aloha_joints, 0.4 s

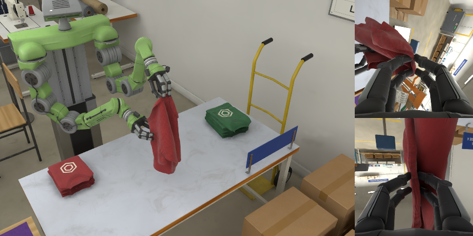R joints -42 -1 39 85 129 65 101, 619 134 319, 94 23 -26, -24 97 0, 7, tips 19 -10 147, 18 13 147, -18 13 147, -18 -12 147. L joints 2 21 74 64 132 141 -42, 641 195 530, 76 -8 -64, 64 20 74, 0, tips 19 5 147, 18 -10 146, -18 -8 146, -18 8 148. Torso joints 739. Base. Camera 1750 -541 1322, -67 48 -57, 59 81 -1
[0.042, 0.368, 1.300, 1.111, 2.305, 2.455, -0.738, 0.00, 0.019, 0.005, 0.147, 0.018, -0.010, 0.146, -0.018, -0.008, 0.146, -0.018, 0.008, 0.148, -0.734, -0.012, 0.688, 1.478, 2.250, 1.136, 1.758, 0.05, 0.019, -0.010, 0.147, 0.018, 0.013, 0.147, -0.018, 0.013, 0.147, -0.018, -0.012, 0.147, 0.739, 0.000, 0.000, 0.000]

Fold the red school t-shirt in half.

[0.042, 0.368, 1.300, 1.111, 2.305, 2.455, -0.737, 0.00, 0.019, -0.028, 0.124, 0.018, 0.033, 0.115, -0.018, 0.036, 0.114, -0.018, -0.039, 0.111, -0.734, -0.012, 0.688, 1.478, 2.250, 1.136, 1.758, 0.00, 0.019, -0.001, 0.147, 0.018, 0.005, 0.146, -0.018, 0.005, 0.147, -0.018, -0.005, 0.147, 0.739, 0.000, 0.000, 0.000]
